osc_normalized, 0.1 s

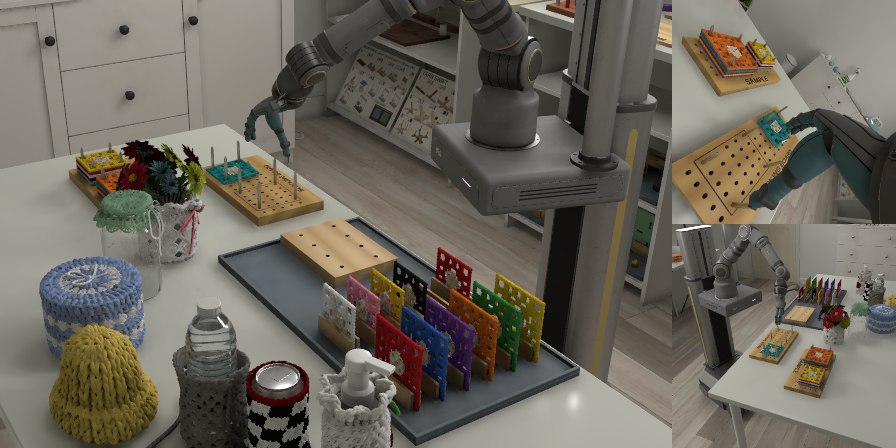R 533 -36 128, -3 -4 -100, 50 -86 1, 81, tips 13 -14 101, 18 93 102, 3 94 103. Base. Camera 846 1655 828, -23 -86 -45, -97 25 1

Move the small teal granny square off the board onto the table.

[0.076, -0.147, -0.020, -0.003, 0.014, -0.072, -1.00, 0.000, 0.000, 0.000, 0.000, 0.000, 0.000, 0.000, 0.000, 0.000, 0.000, 0.000, 0.000]
